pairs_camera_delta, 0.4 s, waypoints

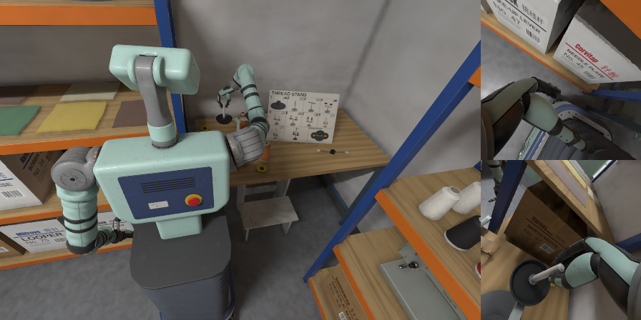R -86 -288 1184, -5 71 70, -100 -6 -2, 9, tips 13 27 105, 20 51 106, 5 46 105. L -534 396 1196, 84 16 52, 54 -33 -78, 81, tips 13 10 103, 18 -89 104, 3 -89 105. Base. Camera 1657, 6 -71 -70

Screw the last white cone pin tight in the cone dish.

R: position x=+0 y=+0 z=+0 rotation rx=-2.7 ry=+35.5 rz=+35.6 grip=-9 thumb thumb_x=+1 thumb_y=+9 thumb_z=-3 index index_x=-1 index_y=-5 index_z=-1 middle middle_x=+0 middle_y=-3 middle_z=-1 | L: position x=-1 y=+0 z=+0 rotation rx=+0.3 ry=-0.1 rz=+0.1 | base forward=+0 left=+0 turn_left=+0.0
